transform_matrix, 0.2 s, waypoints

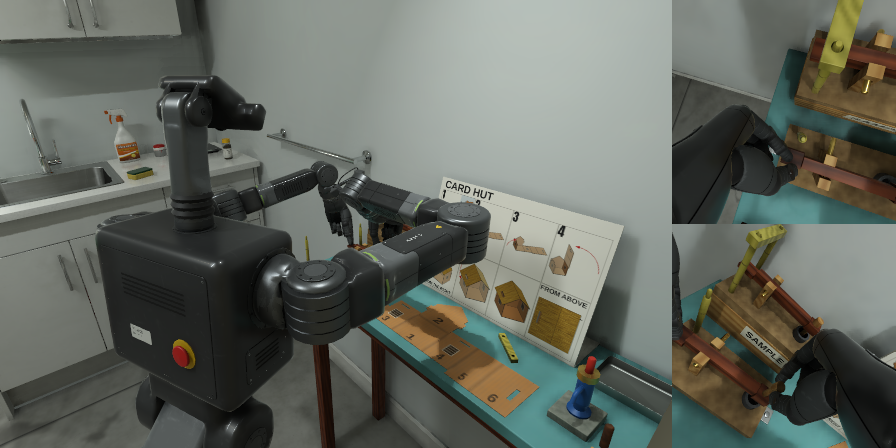R 574 -94 102, 1 -1 -100, 96 -30 1, 3, tips 15 33 124, 16 58 126, 6 44 67, -10 42 60, -21 40 54. L 626 39 68, -41 -45 -79, -80 -25 55, 0, tips 15 -38 124, 16 -56 125, 6 -44 75, -10 -40 66, -21 -39 59. Base. Camera -357 -504 623, 78 47 -41, 50 -87 -5
right matrix: 0.295 0.955 0.009 0.574 0.955 -0.295 -0.010 -0.094 -0.007 0.012 -1.000 0.102; gripper: 0.003; thumb: 0.015 0.033 0.124; index: 0.016 0.058 0.126; middle: 0.006 0.044 0.067; ring: -0.010 0.042 0.060; little: -0.021 0.040 0.054
left matrix: 0.446 -0.795 -0.411 0.626 -0.857 -0.246 -0.453 0.039 0.259 0.554 -0.791 0.068; gripper: 0.000; thumb: 0.015 -0.038 0.124; index: 0.016 -0.056 0.125; middle: 0.006 -0.044 0.075; ring: -0.010 -0.040 0.066; little: -0.021 -0.039 0.059
base: 0.000 0.000 0.000

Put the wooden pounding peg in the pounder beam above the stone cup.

right matrix: 0.287 0.957 0.034 0.572 0.958 -0.287 -0.028 -0.094 -0.017 0.041 -0.999 0.081; gripper: 0.000; thumb: 0.015 0.038 0.123; index: 0.017 0.052 0.124; ring: -0.010 0.040 0.061
left matrix: 0.457 -0.790 -0.408 0.626 -0.851 -0.255 -0.459 0.039 0.259 0.557 -0.789 0.068; middle: 0.006 -0.044 0.074
base: 0.001 0.001 0.001
